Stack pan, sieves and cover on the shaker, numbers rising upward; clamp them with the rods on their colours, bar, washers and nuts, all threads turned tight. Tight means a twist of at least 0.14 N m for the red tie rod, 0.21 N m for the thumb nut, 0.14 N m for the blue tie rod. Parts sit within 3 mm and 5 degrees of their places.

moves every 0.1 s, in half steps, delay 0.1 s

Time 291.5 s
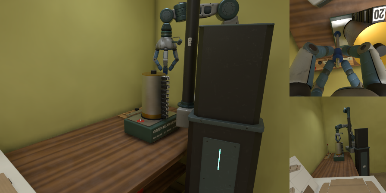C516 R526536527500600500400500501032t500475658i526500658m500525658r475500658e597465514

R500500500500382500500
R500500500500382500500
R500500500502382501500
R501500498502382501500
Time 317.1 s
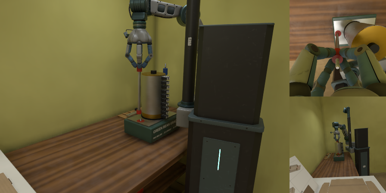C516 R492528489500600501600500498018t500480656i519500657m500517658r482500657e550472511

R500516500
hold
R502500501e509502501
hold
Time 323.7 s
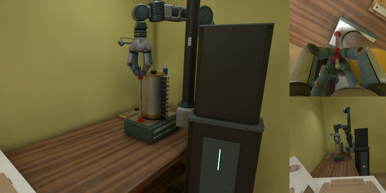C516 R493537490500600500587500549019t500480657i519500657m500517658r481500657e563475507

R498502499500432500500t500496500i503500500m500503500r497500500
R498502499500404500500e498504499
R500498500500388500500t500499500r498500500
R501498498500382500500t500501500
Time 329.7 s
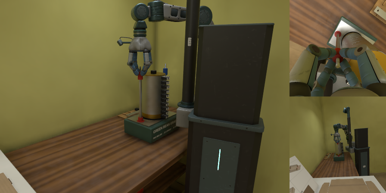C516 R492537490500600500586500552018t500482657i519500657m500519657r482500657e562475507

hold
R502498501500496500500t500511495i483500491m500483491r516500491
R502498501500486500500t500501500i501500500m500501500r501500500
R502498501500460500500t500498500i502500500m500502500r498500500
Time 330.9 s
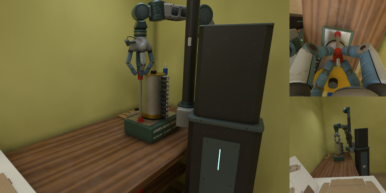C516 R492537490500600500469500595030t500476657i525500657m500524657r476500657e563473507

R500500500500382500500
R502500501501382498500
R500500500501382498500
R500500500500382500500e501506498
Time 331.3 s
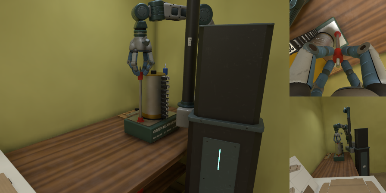C516 R493537490500600500407500536031t500476657i525500657m500525657r475500657e562473508

R500498500500382500500
R503498499500382500500
R499500497500380500500
R500502500500382500500
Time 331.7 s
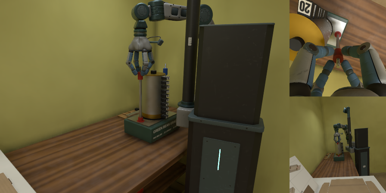C516 R493536490500600500413500451031t500476657i525500657m500525657r475500657e562473507

R502500501500382500500
R500500500500382500500
R498500499500382500500
R500498500500382500500
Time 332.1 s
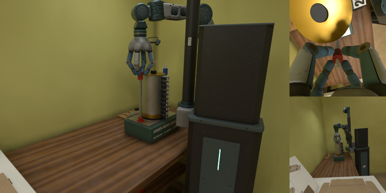C516 R493537490500600500483500401031t500476657i525500657m500525657r475500657e562472508

R500498500499382502500
R500500500499382502500
R501500498502390501500
R501500498502430501500
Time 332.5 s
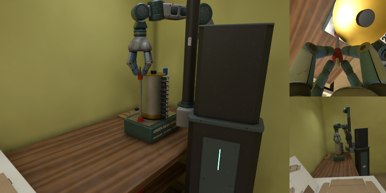C516 R492537490500600499565499424031t500476657i525500657m500525657r475500657e562472508

R501500498500474500500
hold
hold
R500500500500506500500t500505500i495500500m500495500r504500500
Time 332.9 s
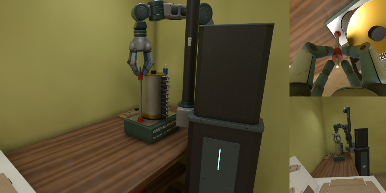C516 R493537490500600500586500448031t500476657i525500657m500525657r475500657e562472508

R500500500500512500500
R500500500500522500500t500505500i495500500
R500498500500538500500t500499500i495500500m500495500r504500500
R500500500500568500500i499500500m500499500r504500500
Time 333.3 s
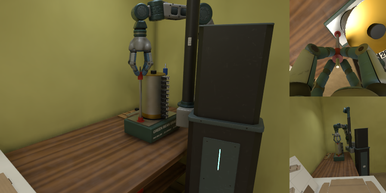C516 R492537490500600500580500441023t500479658i521500658m500521657r478500657e562472508

R500500500500596500500t500502499i498500499r501500500
R500500500500610500500t500510496i487500493m500488494r512500494
R500500500500612500500t500518491i475500485m500476486r523500486
R501500498500612500500t500522488i468500479m500468479r531500480
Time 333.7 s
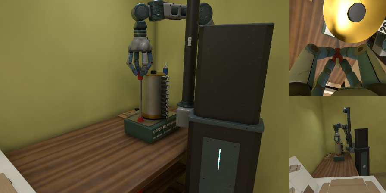C516 R492537490500600500529500404021t500480657i520500658m500520657r480500657e562472508

R501498498500612500500i469500480m500469480e504508498
R502498501500612500500t500520489
R502498501500612500500
R500498500500612500500i470500481
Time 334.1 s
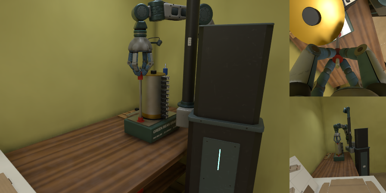C516 R492537490500600500448500414018t500482656i518500657m500518657r481500656e563473507

R500498500500612500500
R502498501500612500500
R502498501500612500500
R502498501500612500500
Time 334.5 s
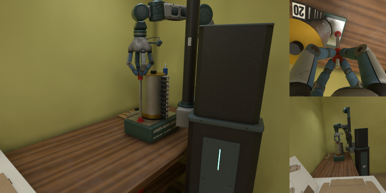C516 R492537490500600500402500481018t500481656i518500657m500518657r481500656e562473507

R502498501500612500500
R503498499499610502500
R503498499499610502500
R502498501500612500500
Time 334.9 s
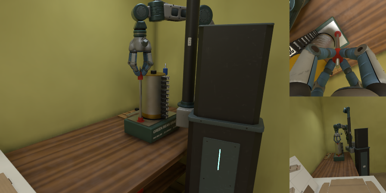C516 R492537490500600500420500560018t500482656i518500657m500518657r481500656e563474507

R502498501500612500500
R503498499500612500500e500500500
R503498499500612500500
R501498498500612500500
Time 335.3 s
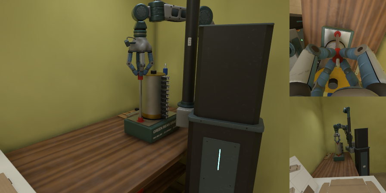C516 R492537490500600500491500600018t500481656i518500657m500518657r481500656e563475506

R503498499499612502500e502502501
R503498499499612502500
R503498499500604500500
R501496498500564500500
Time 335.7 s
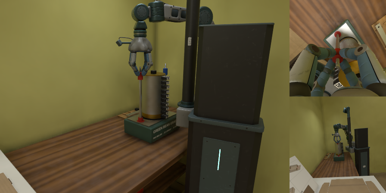C516 R492537490500600500568500574018t500481656i518500657m500518657r481500656e563476506

R501496498500524500500
hold
hold
R500496500500494500500t500516492i477501487m500477487r522501487
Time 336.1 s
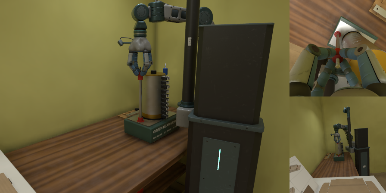C516 R492537490500600500586500550018t500481656i518500657m500518657r481500656e563476506

R500496500500486500500t500505497i492500496m500492496r508500496
R500498500500460500500t500499500i501500500m500501500r499500500
R501498498500432500500t500497500i503500500m500503500r497500500
R501498498500408500500t500497500i503500500m500503500r497500500
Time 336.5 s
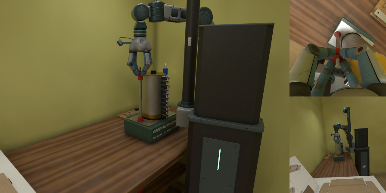C516 R492537490500600500578500562021t500480657i519500657m500520657r480500657e563476506

R500498500500396500500
R500500500500392500500
R500500500500390500500i501500500m500501500
R500500500500388500500t500499500i502500500m500502500r499500500
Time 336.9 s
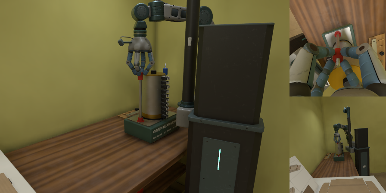C516 R492537490500600500516500599026t500477657i522500657m500522657r477500657e562475507

R502500501500388500500t500498500i502500500r498500500
R502502501500390500500i502500500
R500500500500390500500m500501500e498494503
R500500500500390500500t500499500
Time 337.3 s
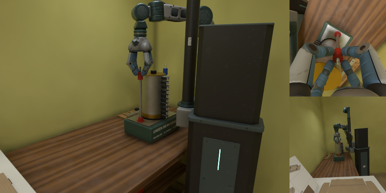C516 R492537490500600500438500578030t500476657i524500657m500524657r476500657e563475507

R498500499500390500500t500499500
R500500500500390500500t500500501
R500498500502390501500
R500500500502390501500
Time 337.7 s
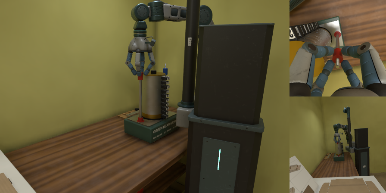C516 R492537490500600499400500507031t500475657i525500657m500525657r475500657e562474507

R501500498500388500500
R500500500501388498500r500500501
R501500503500390500500
R501498498500390500500
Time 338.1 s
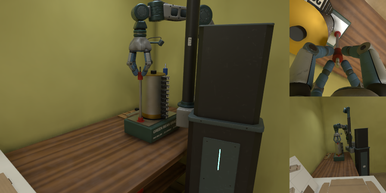C516 R492537490500600500427500431031t500475658i525500657m500525657r475500657e562474507

R501498498500390500500
R500500500500390500500
R500500500502390501500
R500500500502390501500
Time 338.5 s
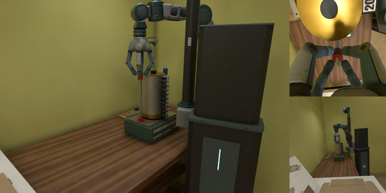C516 R492537490500600500501500400031t500475658i525500657m500525657r475500658e562473508

R501500498500388500500
R500500500500388500500
R500498500500390500500
R501500498500390500500
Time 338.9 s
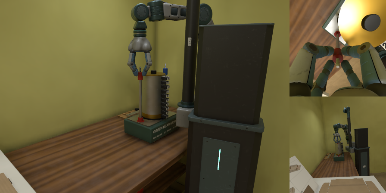C516 R492537490500600500575500433031t500475658i525500657m500525657r475500658e562472508

R500500500500396500500
R500500500500436500500
R500500500500478500500
hold
